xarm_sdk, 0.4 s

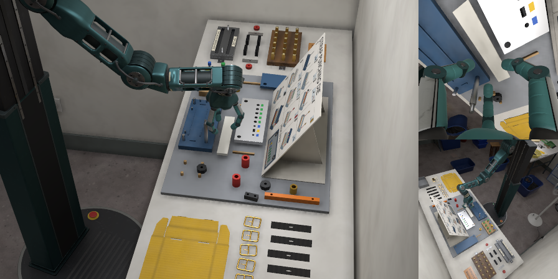R 506 204 88, 1 0 -100, 69 -72 0, 52, tips 0 -34 153, 29 17 153, -29 17 153. Base. Camera 1058 -1134 1358, -30 67 -68, 92 40 -2
arm.set_servo_cartesian([506.2, 203.9, 88.1, 179.9, -0.3, 43.6])
arm.set_gripper_position(297)
arm.move_thumb(0.0, -34.3, 152.5)
arm.move_index(29.5, 17.0, 152.6)
arm.move_middle(-29.5, 17.0, 152.6)
base.move(0.0, 0.0, 0.0)

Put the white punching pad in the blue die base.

arm.set_servo_cartesian([505.6, 203.7, 80.8, 179.9, -0.4, 43.6])
arm.set_gripper_position(300)
arm.move_thumb(0.0, -35.0, 153.0)
arm.move_index(29.5, 17.6, 152.9)
arm.move_middle(-29.5, 17.6, 152.9)
